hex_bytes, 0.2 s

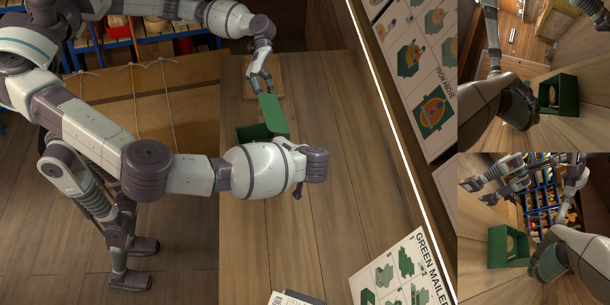R 136 1092 1015, 29 73 62, -80 -16 57, 0, tips 21 43 153, 25 67 154, 9 54 83. L 89 1096 1311, 45 73 -51, 61 17 77, 5, tips 22 -45 152, 33 -64 152, 9 -77 154. Base. Camera 1278, -4 73 68, 100 5 0

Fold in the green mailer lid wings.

80781580A8497D6815FFF80E8217FA80C7E67FF8008117E780D7E27FA75B7AC780FFF8077B37EC7F382580180682C7F4800800800
